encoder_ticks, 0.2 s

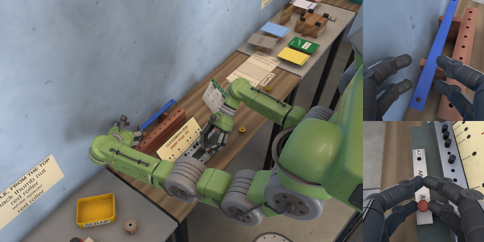R joints 2 -27 76 43 80 -110 38, 477 -33 64, 5 70 -71, 100 -7 0, 0, tips 18 -6 146, 18 7 146, -18 13 147, -18 -15 146. L joints 11 34 31 23 82 -91 22, 730 119 128, 36 -74 -57, -93 -33 -17, 30, tips 18 23 147, 18 -23 147, -18 -23 147, -18 23 147. Torso joints 761. Base. Camera 20 602 1078, 46 -50 -74, -77 -64 -5
2070,1745,2912,2542,2962,797,2486,0,18,-6,146,18,7,146,-18,13,147,-18,-15,146,2171,2438,2400,2304,2979,1018,2298,30,18,23,147,18,-23,147,-18,-23,147,-18,23,147,761,0,0,2048

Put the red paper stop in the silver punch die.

2068,1746,2909,2541,2960,801,2484,0,18,-3,145,18,3,144,-18,8,145,-18,-10,145,2171,2438,2399,2304,2979,1018,2297,30,18,23,147,18,-23,147,-18,-23,146,-18,23,146,761,0,0,2048
